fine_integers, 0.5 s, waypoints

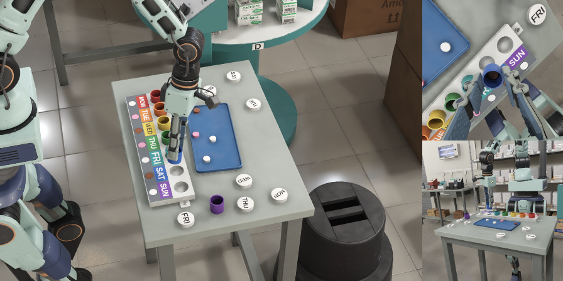R 416 -113 97, -19 -14 -97, -49 -85 21, 34. Camera 226 -1313 1329, 16 69 -71, 97 -24 -1
41606,-11316,9666,28482,-7726,-2137,3363

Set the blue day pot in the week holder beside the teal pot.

41739,-11604,8114,29188,-7909,-2179,2753
